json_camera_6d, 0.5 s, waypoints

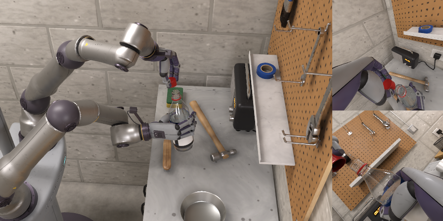R 81 13 1571, 74 -49 46, 66 37 -65, 33, tips 14 18 135, 24 71 137, 6 64 137, -14 73 133. L 16 -98 1478, 18 81 55, -41 57 -71, 25, tips 17 -33 136, 25 -74 138, 6 -75 137, -14 -71 134. Camera 1313, 0 -70 -72
{"right": {"position": [0.081, 0.013, 1.571], "rotation": [-0.146, -0.786, -0.601, 0.661, 0.375, -0.651], "gripper": 0.033, "thumb": [0.014, 0.018, 0.135], "index": [0.024, 0.071, 0.137], "middle": [0.006, 0.064, 0.137], "ring": [-0.014, 0.073, 0.133]}, "left": {"position": [0.016, -0.098, 1.478], "rotation": [0.892, 0.098, -0.442, -0.414, 0.573, -0.707], "gripper": 0.025, "thumb": [0.017, -0.033, 0.136], "index": [0.025, -0.074, 0.138], "middle": [0.006, -0.075, 0.137], "ring": [-0.014, -0.071, 0.134]}}

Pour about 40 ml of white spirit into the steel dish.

{"right": {"position": [0.077, 0.009, 1.585], "rotation": [-0.172, -0.827, -0.535, 0.663, 0.305, -0.684], "gripper": 0.018, "thumb": [0.018, 0.040, 0.132], "index": [0.023, 0.056, 0.133], "middle": [0.005, 0.058, 0.134], "ring": [-0.014, 0.074, 0.133]}, "left": {"position": [0.016, -0.098, 1.478], "rotation": [0.891, 0.098, -0.442, -0.414, 0.573, -0.708], "gripper": 0.010, "thumb": [0.022, -0.067, 0.122], "index": [0.023, -0.050, 0.129], "middle": [0.005, -0.061, 0.131], "ring": [-0.014, -0.071, 0.134]}}
